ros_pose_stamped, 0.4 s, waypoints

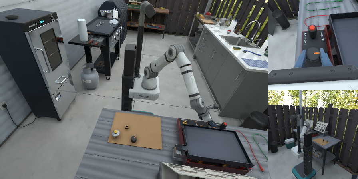R 496 -483 956, 71 -3 -70, -3 -100 1, 37. Base. Camera -45 -1158 1726, -3 78 -63, 99 9 7
pose: {position: {x: 0.4963, y: -0.4828, z: 0.9562}, orientation: {x: 0.923, y: -0.012, z: 0.384, w: 0.009}}
gripper: {position: 0.0370}
base: {forward: 0.0000, left: 0.0000, turn_left: 0.000}

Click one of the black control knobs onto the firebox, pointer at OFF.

pose: {position: {x: 0.4964, y: -0.4848, z: 0.9522}, orientation: {x: 0.923, y: -0.012, z: 0.384, w: 0.009}}
gripper: {position: 0.0004}
base: {forward: -0.0001, left: 0.0000, turn_left: 0.000}
